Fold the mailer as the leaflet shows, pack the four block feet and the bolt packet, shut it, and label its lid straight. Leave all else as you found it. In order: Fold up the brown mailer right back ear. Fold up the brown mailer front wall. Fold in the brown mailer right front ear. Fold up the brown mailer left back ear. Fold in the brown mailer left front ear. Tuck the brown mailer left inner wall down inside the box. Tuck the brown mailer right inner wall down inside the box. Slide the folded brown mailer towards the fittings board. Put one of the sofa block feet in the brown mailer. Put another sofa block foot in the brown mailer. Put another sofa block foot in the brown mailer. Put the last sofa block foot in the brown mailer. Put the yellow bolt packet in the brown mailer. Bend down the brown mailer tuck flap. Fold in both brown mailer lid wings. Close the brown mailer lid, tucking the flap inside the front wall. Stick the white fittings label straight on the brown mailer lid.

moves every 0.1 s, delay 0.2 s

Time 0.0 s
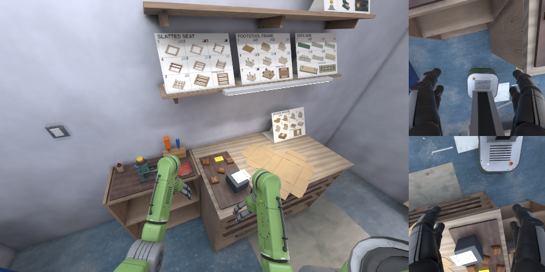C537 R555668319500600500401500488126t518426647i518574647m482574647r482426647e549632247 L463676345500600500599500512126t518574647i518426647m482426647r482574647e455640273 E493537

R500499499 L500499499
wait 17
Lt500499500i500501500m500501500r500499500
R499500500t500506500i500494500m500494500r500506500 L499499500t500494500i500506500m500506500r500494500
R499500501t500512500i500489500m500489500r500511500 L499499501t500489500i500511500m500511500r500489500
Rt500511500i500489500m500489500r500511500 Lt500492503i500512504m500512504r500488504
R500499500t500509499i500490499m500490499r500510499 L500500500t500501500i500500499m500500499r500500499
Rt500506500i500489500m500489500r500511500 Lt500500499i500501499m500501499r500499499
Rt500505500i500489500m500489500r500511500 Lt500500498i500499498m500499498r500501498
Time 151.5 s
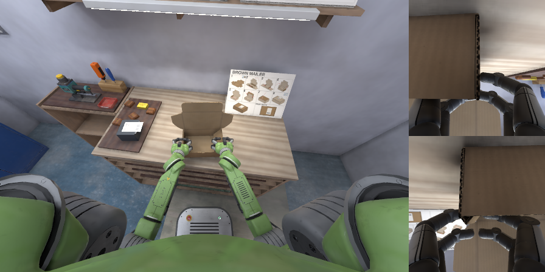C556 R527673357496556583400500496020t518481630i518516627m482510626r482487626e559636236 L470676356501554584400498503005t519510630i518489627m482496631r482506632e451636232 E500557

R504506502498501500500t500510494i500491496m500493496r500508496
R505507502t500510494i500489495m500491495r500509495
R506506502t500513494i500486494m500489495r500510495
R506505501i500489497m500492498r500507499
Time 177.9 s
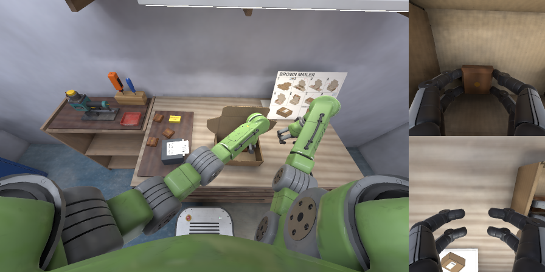C557 R612650341500600504400500500037t518474630i518526630m482526631r482474631e578610275 L560675345501599511400501502050t519534646i518467646m482467646r482533647e508603287 E500557

Lt500502500i500499500m500499500r500501500
Lt500502500i500499500m500498500r500502500
Lt500502500i500498500m500498500r500502500
Lt500508500i500491500m500491500r500509500
Lt500513500i500486500m500487500r500513500
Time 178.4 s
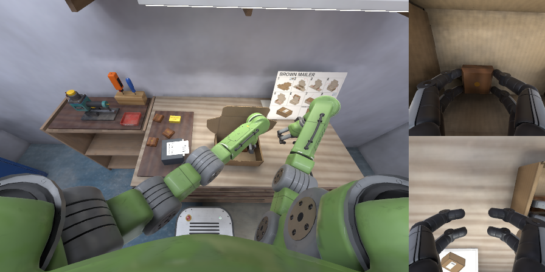C557 R612650341500600504400500500037t518474630i518526630m482526631r482474631e578610275 L560675345501599511400501502055t519536647i518465647m482465647r482536647e508603287 E500557

Lt500513500i500485500m500486500r500514500
hold
hold
hold
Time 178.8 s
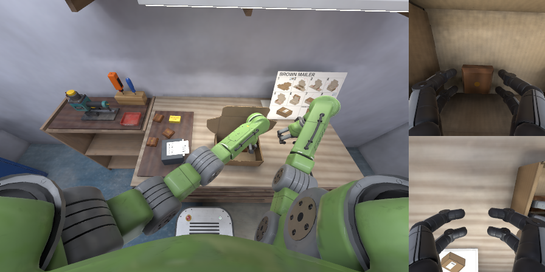C557 R612650341500600504400500500037t518474630i518526630m482526631r482474631e578610275 L560675345501599511400501502080t519548647i518453647m482453647r482548647e508603287 E500557

hold
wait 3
L503498501
L503492501
L503482501
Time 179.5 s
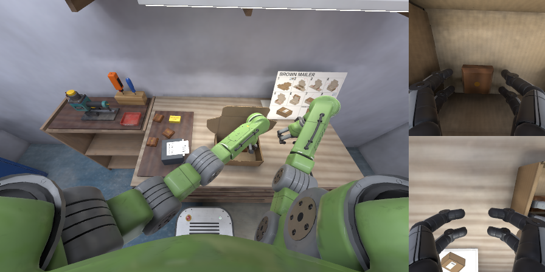C557 R612650341500600504400500500037t518474630i518526630m482526631r482474631e577610275 L560675345501599511400501502088t519552647i518448647m482449647r482552647e508603287 E500557

L503471501500500501500
L503465501
L503462501
L491469499
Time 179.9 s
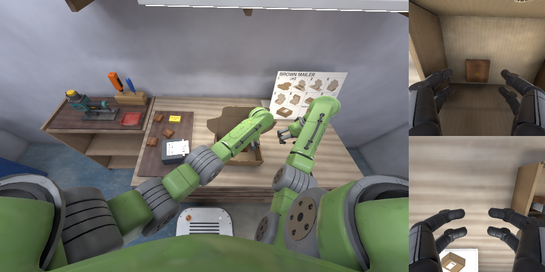C557 R612650341500600504400500500037t518474630i518526630m482526631r482474631e578610275 L560664345501599511400501502088t519552647i518448647m482449647r482552647e508601286 E500557

L469484497
Re492497498 L453495496e455523484
L448498496e454522483
L448498496e456517483
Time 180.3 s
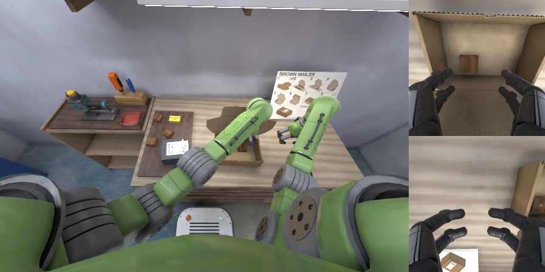C557 R611650341500600504400500500037t518474630i518526630m482526631r482474631e577610275 L550653344501599511400501502088t519552647i518448647m482449647r482552647e502599284 E500557

L448498496
L449498496499501501500
L449497497499503501500
L448497500499505502500
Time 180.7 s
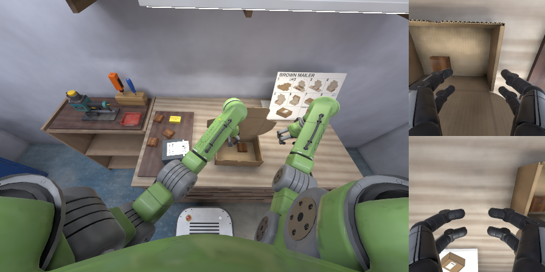C557 R612651341500600504400500500037t518474630i518526630m482526631r482474631e578610275 L528652342502599511400501502088t519552647i518448647m482449647r482552647e487607276 E500557

L448497502499508502500
L448497503499511501500
L448497503500511501500
L449497505500511502500
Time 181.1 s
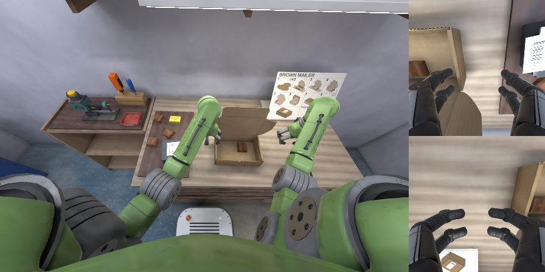C557 R612650341500600504400500500037t518474630i518526630m482526631r482474631e578610275 L504650342502599511401501512088t519552647i518448647m482449647r482552647e475610270 E500557

Re491497497 L451497510499511502500e480506501
L453499518499511501500
L455500525500511501500
L456500528500511501500
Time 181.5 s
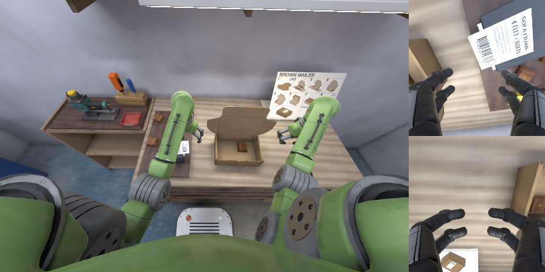C557 R612650341500600504400500500037t518474630i518526630m482526631r482474631e578610275 L482648346504599510404501529088t519552647i518448647m482449647r482552647e467611269 E500557

L457500529500510501500
L458500529501510501500
L457500529501511501500
L465508523501509501500
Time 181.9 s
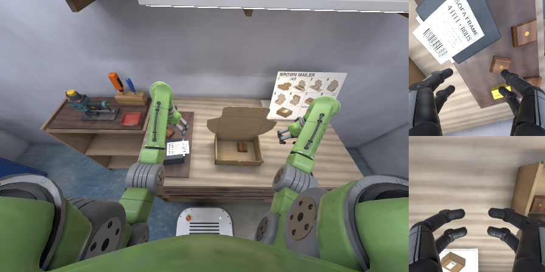C557 R612650341500600504400500500037t518474630i518526630m482526631r482474631e578609274 L462648358505600508410501544088t519552647i518448647m482449647r482552647e462610278 E500557

L480521513501505501500
L492525504
L498518501
L500509500501500501500
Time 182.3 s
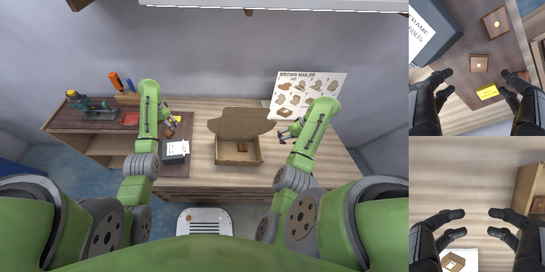C557 R612650341500600504400500500037t518474630i518526630m482526631r482474631e578609274 L450654366506600507416501554088t519552647i518448647m482449647r482552647e457611287 E500557

hold
hold
hold
L501517498501500500500t500492500i500504500m500505500r500496500
L500531497
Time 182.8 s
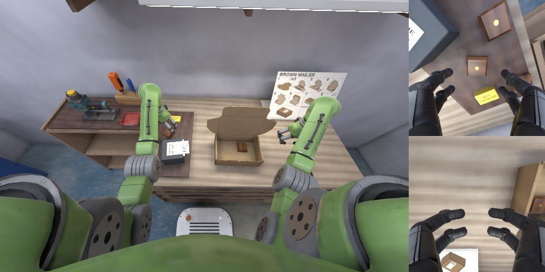C557 R612650341500600504400500500037t518474630i518526630m482526631r482474631e578609274 L449657367505600508416500554088t519552647i518448647m482449647r482552647e456613287 E500557

L500531497t500494500i500504500r500496500
L501523498t500499500i500505500m500505500r500496500
L501516499t500501500m500505500r500496500
L501511499i500505500m500505500r500496500
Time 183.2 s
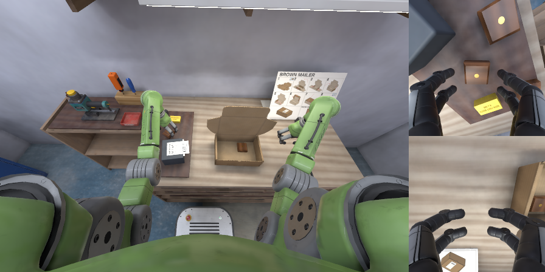C557 R612650341500600504400500500037t518474630i518526630m482526631r482474631e578609274 L448667367505599509416500554077t519544647i518451647m482453647r482549647e456618285 E500557

L501507499t500499500i500505500m500505500r500496500
L501505499t500497500i500505500m500505500r500495500
L502502499t500496500i500505500m500505500r500495500
Lt500496500i500505500m500505500r500495500
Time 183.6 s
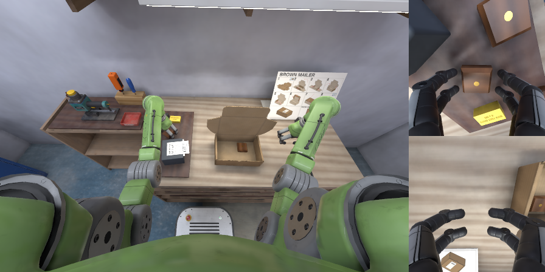C557 R612650341500600504400500500037t518474630i518526630m482526631r482474631e578609274 L448672366505599509416499554072t519545647i518457647m482458647r482544647e456620284 E500557

Lt500495500i500505500m500505500r500495500
Lt500495500i500505500m500505500r500495500
Lt500495500i500505500m500505500r500495500
Lt500495500i500505500m500505500r500495500
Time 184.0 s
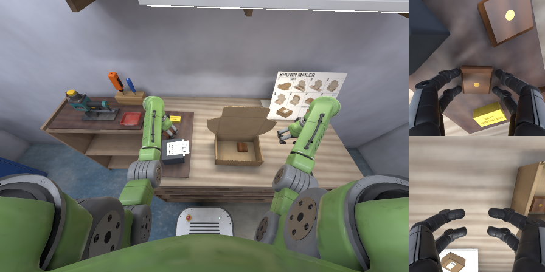C557 R612650341500600504400500500037t518474630i518526630m482526631r482474631e578609274 L448673367505599509416499554062t519540647i518462647m482464647r482538647e456620284 E500557

Lt500495500i500505500m500500499r500500499
Lt500499499i500502499m500502499r500498499
Lt500493499i500511498m500512498r500488498
Lt500487497i500520495m500521495r500479496
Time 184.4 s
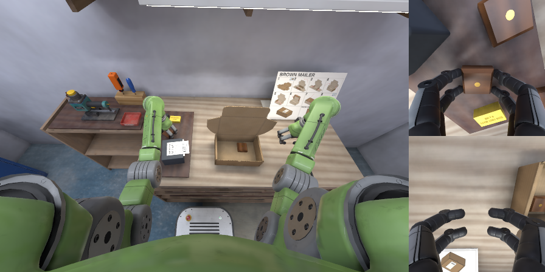C557 R612650341500600504400500500037t518474630i518526630m482526631r482474631e578609274 L448673366505599509416499554053t519535647i518466647m482466647r482536647e456620284 E500557

Lt500482496i500525493m500526493r500474494
Lm500525493
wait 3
L501499499
hold
hold
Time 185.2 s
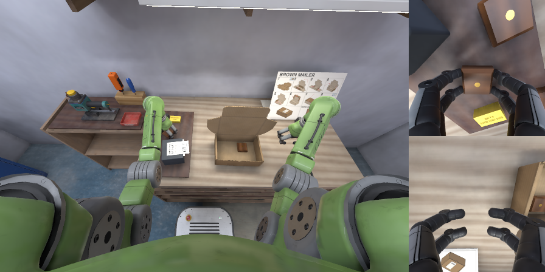C557 R612650341500600504400500500037t518474630i518526630m482526631r482474631e578609274 L448673366505599509416499554050t519534646i518467646m482468646r482534646e456620284 E500557

hold
L502493499
L502483499
L501468498
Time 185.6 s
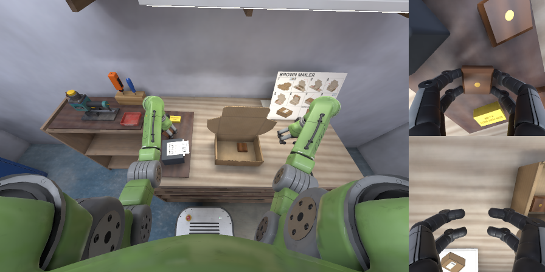C557 R612650341500600504400500500037t518474630i518526630m482526631r482474631e578609274 L448672366505599509416499554050t519534646i518467646m482468646r482534646e456620284 E500557

L502457498
L506455496500499500500
L513459492499497500500
L527476482499493500500e502492490
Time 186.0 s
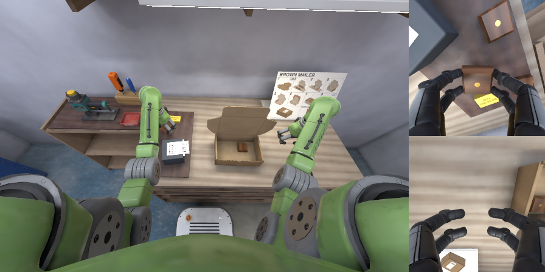C557 R612650341500600504400500500037t518474630i518526630m482526631r482474631e578609274 L449657366505599510416499554050t519534646i518467646m482468646r482534646e456615285 E500557

L540493474499490500500e507504479
L546500470499489500500
L548501469499489500500
L548502469499489499500
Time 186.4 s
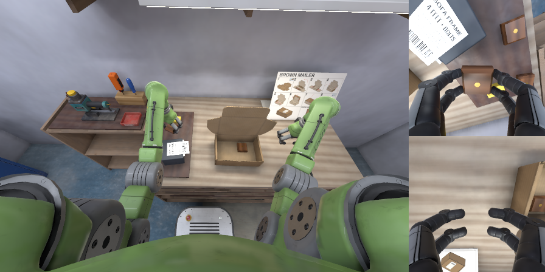C557 R612650341500600504400500500037t518474630i518526630m482526631r482474631e578610274 L461649358504599511410499544050t519534646i518467646m482468646r482534646e460612280 E500557

L548502471499489499500
L550503477499489500500
L552504484499489500500
L554505491499489499500
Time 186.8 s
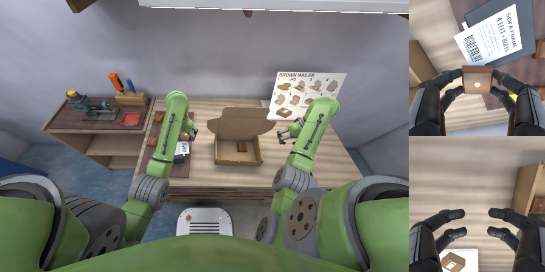C557 R612651341500600504400500500037t518474630i518526630m482526631r482474631e578610275 L482649345502599511404499528050t519534646i518467646m482468646r482534646e466613269 E500557

L556505495500488499500
L555506497500489499500
L555506497500490499500e515498508
L555505501500493499500e518497511
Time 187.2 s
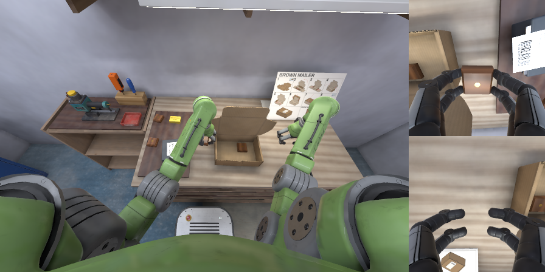C557 R612651341500600504400500500037t518474630i518526630m482526631r482474631e578610275 L505651342500599511401499511050t519534646i518467646m482468646r482534646e473610269 E500557

Re492497498 L555505506500496499500e520496515
L552505508500498499500
L545504508
L531503506
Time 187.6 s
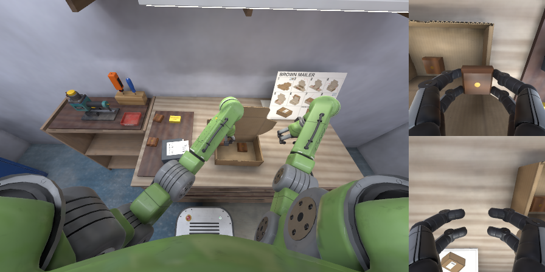C557 R612650341500600504400500500037t518474630i518526630m482526631r482474631e578609275 L529652343499599511400499502050t519534646i518467646m482468646r482534646e485606276 E500557

L517502503
L506502502
L502501501
hold
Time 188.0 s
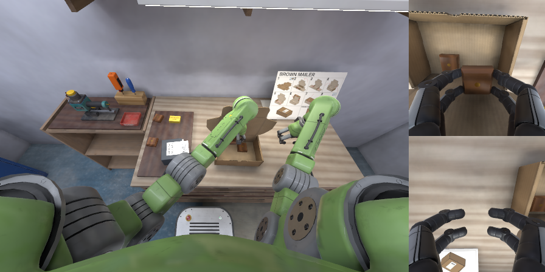C557 R612650341500600504400500500037t518474630i518526630m482526631r482474631e577609274 L539653345499599511400499501050t519534646i518467646m482468646r482534646e494603281 E500557

hold
hold
hold
L502502501
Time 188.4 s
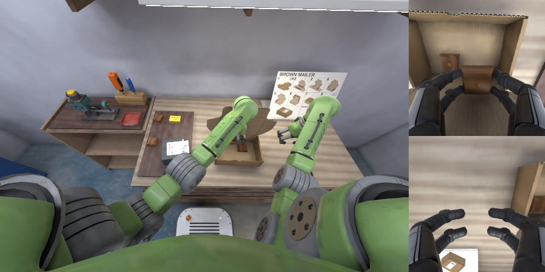C557 R612650341500600504400500500037t518474630i518526630m482526631r482474631e578609274 L539653345500599511400500501050t519534646i518467646m482468646r482534646e494603281 E500557

L502503501
hold
L502501501
hold
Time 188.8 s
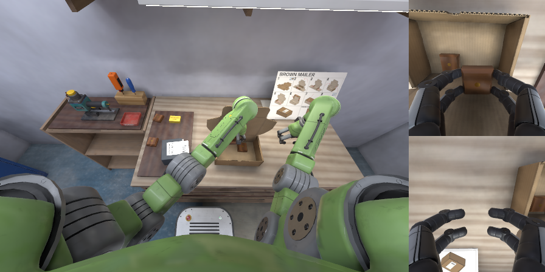C557 R612650341500600504400500500037t518474630i518526630m482526631r482474631e578609274 L539653345500599511400500501050t519534646i518467646m482468646r482534646e494603281 E500557

hold
L502514501500501500500
L502528501
L502535501
L502537501500500500500
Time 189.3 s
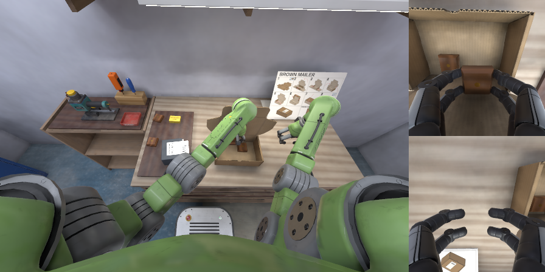C557 R612650341500600504400500500037t518474630i518526630m482526631r482474631e578609275 L540657346500599511400500502050t519534646i518467646m482468646r482534646e494604281 E500557

L502533500
L501526500
L501518500
L502512500
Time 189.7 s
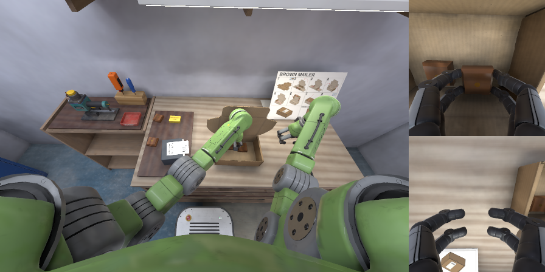C557 R612650341500600504400500500037t518474630i518526630m482526631r482474631e578609274 L540671346500599510400500502050t519534646i518467646m482468646r482534646e494610281 E500557

L502506500
hold
hold
Lt500488497i500518496m500519496r500481496
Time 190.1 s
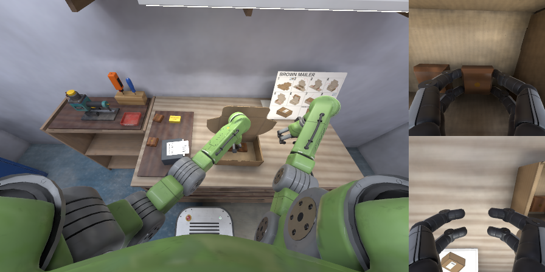C557 R612650341500600504400500500037t518474630i518526630m482526631r482474631e578609274 L540675346500599511400500502050t519534646i518467646m482468646r482534646e493612281 E500557

Lt500496499i500506499m500506499r500494499
Lt500501500i500499500m500499500r500501500
Lt500501500i500499500m500499500r500501500
Lt500502500i500498500m500498500r500501500
Lt500502500i500498500m500498500r500502500
Lt500505500i500494500m500493500r500505500
Lt500510500i500489500m500489500r500511500
Lt500514500i500485500m500484500r500515500
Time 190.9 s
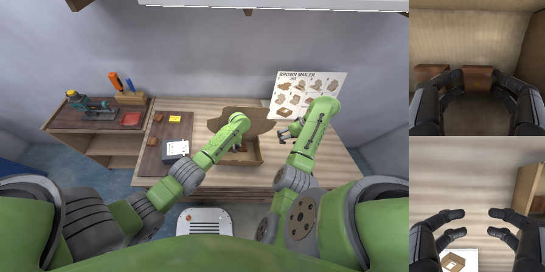C557 R612650341500600504400500500037t518474630i518526630m482526631r482474631e578609274 L540675346500599511400500502056t519537646i518465646m482465647r482537647e493612281 E500557

Li500488500m500488500r500511500
hold
hold
hold
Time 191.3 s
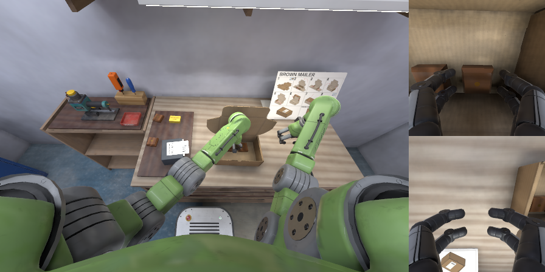C557 R612650341500600504400500500037t518474630i518526630m482526631r482474631e578609274 L540675346500599511400500502083t519550647i518451647m482451647r482550647e493612281 E500557

hold
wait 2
L502500500
L502495500
L502488500
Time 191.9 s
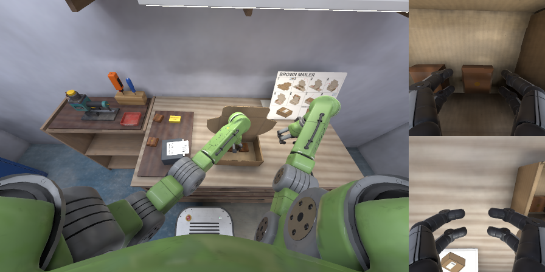C557 R612650341500600504400500500037t518474630i518526630m482526631r482474631e578609274 L540675346500599511400500502087t519552647i518448647m482448647r482552647e493612281 E500557

L502476501
L502466501
L502462501
L498464499
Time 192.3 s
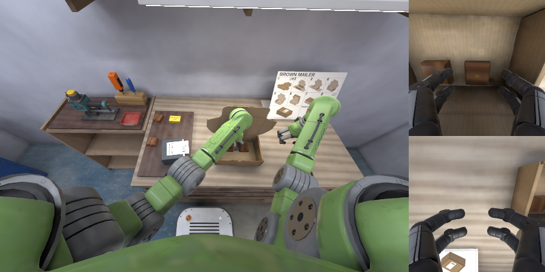C557 R612650341500600504400500500037t518474630i518526630m482526631r482474631e578609274 L540667346500599511400500502087t519552647i518448647m482448647r482552647e493610281 E500557

L479475496
L459488493
L449494492
L447494493499501501500
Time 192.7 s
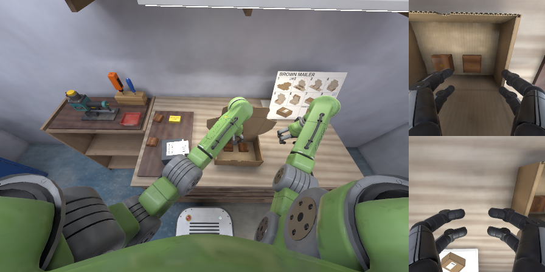C557 R612650341500600504400500500037t518474630i518526630m482526631r482474631e577609274 L533653344501599511400500502088t519552647i518448647m482448647r482552647e491605280 E500557

L448495497499502501500
L448496502499502501500
L448497504499503501500
L448498504499503501500
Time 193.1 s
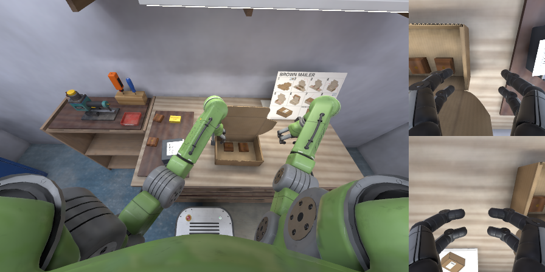C557 R612650341500600504400500500037t518474630i518526630m482526631r482474631e578609275 L510650343502599511400501504088t519552647i518448647m482448647r482552647e478608272 E500557

L449498507500503501500
L451498513500503501500
L455499523500503502500
L460500532500503501500
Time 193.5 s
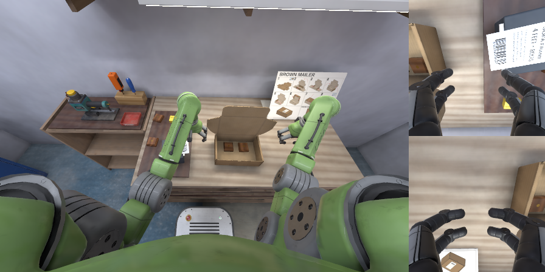C557 R612650341500600504400500500037t518474630i518526630m482526631r482474631e578609275 L487649345502599511400501509088t519552647i518448647m482448647r482552647e469609268 E500557

L462501536500503501500
L462501537500503501500
L461500537501503501500
L461500536501503501500
